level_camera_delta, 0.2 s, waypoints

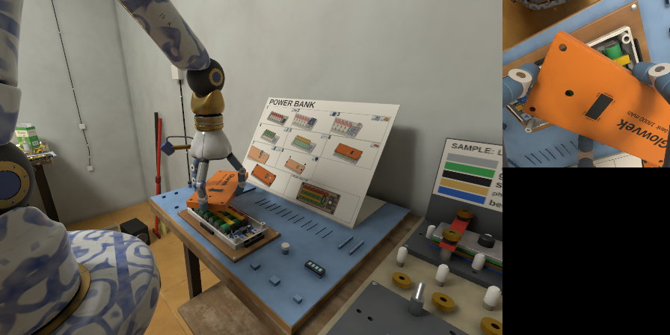R -88 242 512, 0 100 0, 23 0 97, 100, tips 0 -57 147, 51 28 147, -50 28 147. Base. Camera 1184, 0 33 94, 100 1 0

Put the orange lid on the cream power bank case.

R523499478499453500485t500509500i487493500m513494500 B500500500
